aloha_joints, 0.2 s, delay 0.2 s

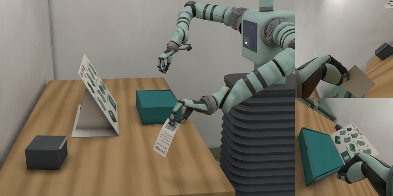R joints 90 66 -97 121 56 -48 82, 473 -126 172, 7 5 -100, 86 51 9, 0, tips 12 33 104, 18 40 105, 3 40 105. L joints 26 89 -53 90 -26 -44 149, 534 588 174, 66 26 -70, -65 -26 -71, 0, tips 13 -34 104, 17 -43 105, 3 -44 104. Torso joints 286. Base. Camera 706 1669 600, -8 -95 -30, -100 8 0
[0.450, 1.548, -0.934, 1.564, -0.447, -0.760, 2.606, 0.00, 0.013, -0.034, 0.104, 0.017, -0.043, 0.105, 0.003, -0.044, 0.104, 1.565, 1.147, -1.691, 2.117, 0.979, -0.842, 1.439, 0.00, 0.012, 0.033, 0.104, 0.018, 0.040, 0.105, 0.003, 0.040, 0.105, 0.286, 0.000, 0.000, 0.000]

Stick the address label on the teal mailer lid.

[0.448, 1.550, -0.933, 1.565, -0.448, -0.761, 2.609, 0.00, 0.013, -0.042, 0.101, 0.017, -0.037, 0.103, 0.003, -0.041, 0.103, 1.565, 1.147, -1.690, 2.121, 0.977, -0.847, 1.444, 0.00, 0.012, 0.036, 0.102, 0.019, 0.041, 0.105, 0.003, 0.041, 0.105, 0.286, 0.001, -0.017, 0.034]
